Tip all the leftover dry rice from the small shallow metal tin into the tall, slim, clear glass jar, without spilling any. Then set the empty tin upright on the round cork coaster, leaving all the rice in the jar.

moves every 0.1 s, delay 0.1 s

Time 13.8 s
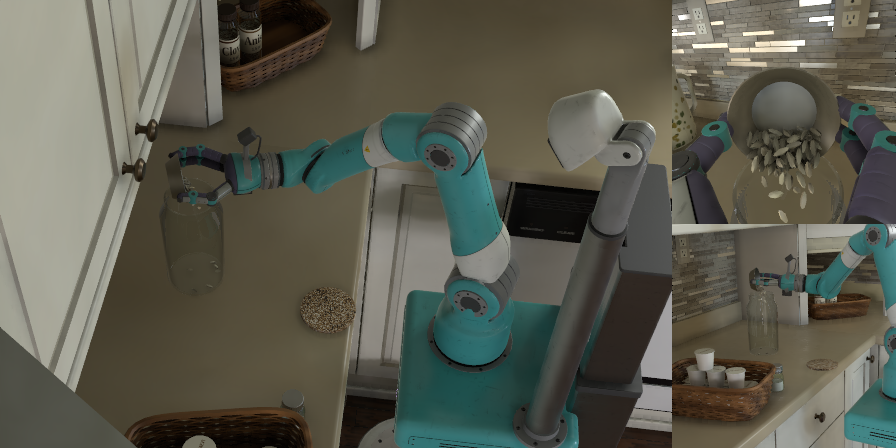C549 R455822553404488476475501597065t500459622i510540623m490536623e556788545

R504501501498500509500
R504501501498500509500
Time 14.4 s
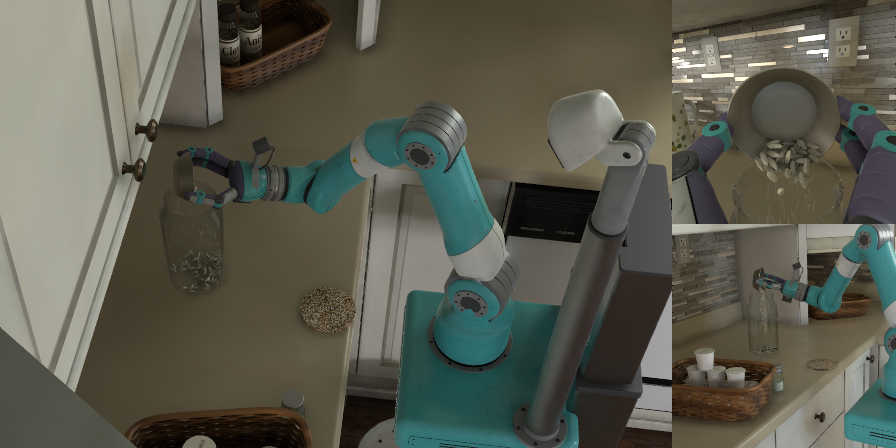C549 R458822554409466477476500597065t500459622i510540623m490536623e548791548

R503501501498500507500
R501501500498500505500
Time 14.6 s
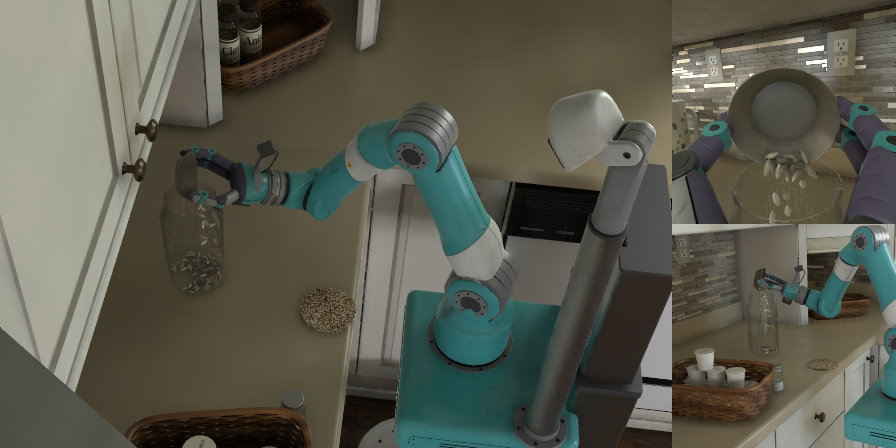C549 R458822554411461478476501597065t500459622i510540623m490536623e546793549

R501500500
hold
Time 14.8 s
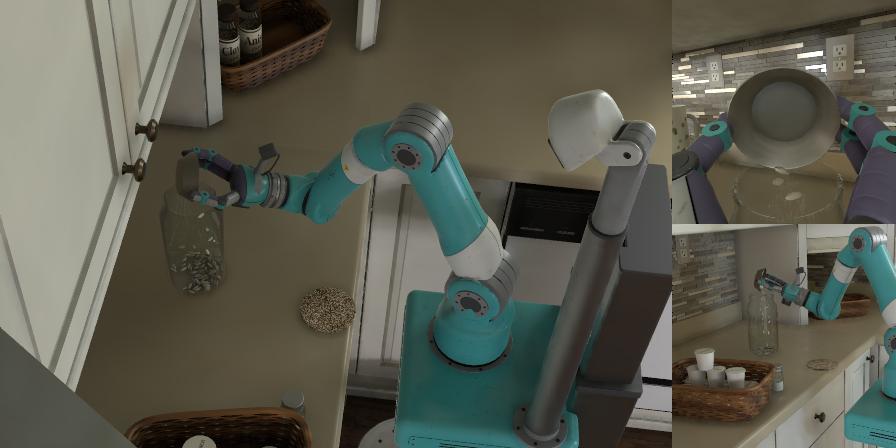C549 R458822554412459478476501597065t500459622i510540623m490536623e545793550

hold
hold
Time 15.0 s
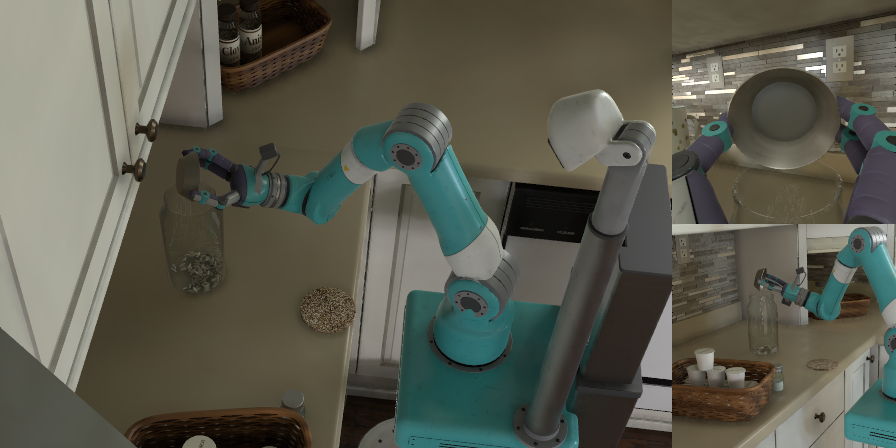C549 R459822554412459478476501597065t500459622i510540623m490536623e545793550

hold
hold
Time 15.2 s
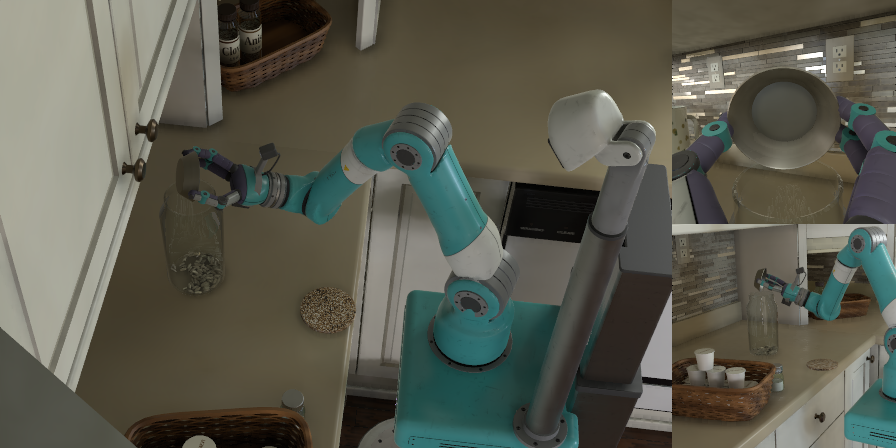C549 R458822554412459478476501597065t500459622i510540623m490536623e545793550

hold
hold
